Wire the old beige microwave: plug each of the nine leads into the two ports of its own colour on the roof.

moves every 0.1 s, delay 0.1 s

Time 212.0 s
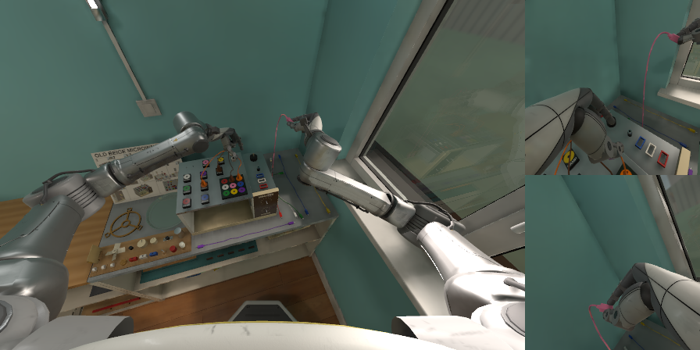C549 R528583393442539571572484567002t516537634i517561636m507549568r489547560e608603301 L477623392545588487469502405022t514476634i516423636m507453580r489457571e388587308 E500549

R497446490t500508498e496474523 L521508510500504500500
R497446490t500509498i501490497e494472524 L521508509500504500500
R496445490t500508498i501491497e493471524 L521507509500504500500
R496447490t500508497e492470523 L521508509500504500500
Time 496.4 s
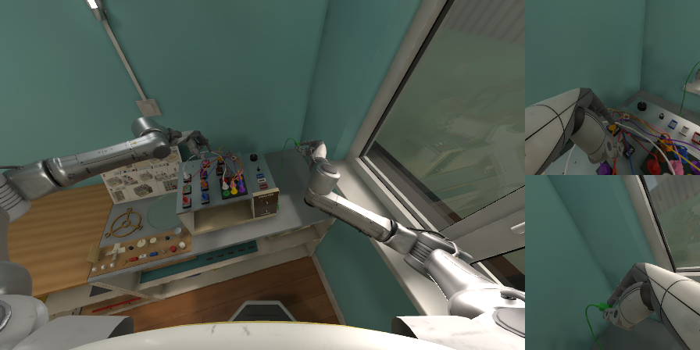C549 R539612395447541574577487563001t517538634i517561635m507549568r489546560e609616286 L444623391546589494482502402022t514476634i516423636m507453580r489457572e367569295 E500549

R491455506501499500500t500513496i502487495e496483525 L527491504500504500500
R492448495501499500500t500508498i501492498e499481522 L527492505500504500500
R492446490501499500500t500507498i501493498e499481521 L527493505500504499500
R491447489501498500500t500507498m500500501e498480522 L526496504500504499500
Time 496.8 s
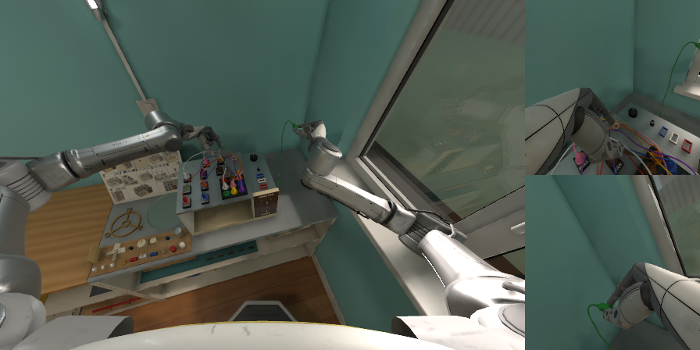C549 R535592396446540574576486564001t516538634i517562636m507549568r489546560e609608295 L455620393546588490476502403022t514476634i516423636m507453580r489457572e372569302 E500549

R491446490t500507498r500500501e497478523 L524500504500504500500
R491446490t500508498e495476524 L524503505500504500500
R491446489501499500500t500508498e493475525 L525504505500504500500
R491446489501498499500t500508498e493474525 L524506504500504500500
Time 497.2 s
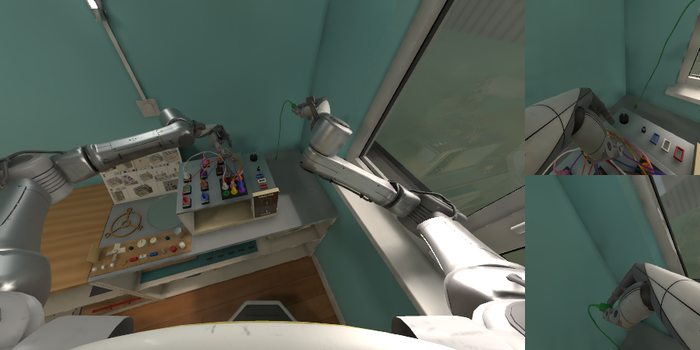C549 R530569392444539573575485565001t516538634i517561636m507549568r489546561e607598305 L465622396545588487470501405022t514476634i516423636m507453580r489457572e379571308 E500549

R492446489t500508498e491471525 L524506504500504500500
R492446489500499500500t500508498e491470524 L524506504500503500500
R492448489501499500500t500508498e489470523 L524507504500503500500
R492455490501498500500t500508497e489473519 L524507504500504500500
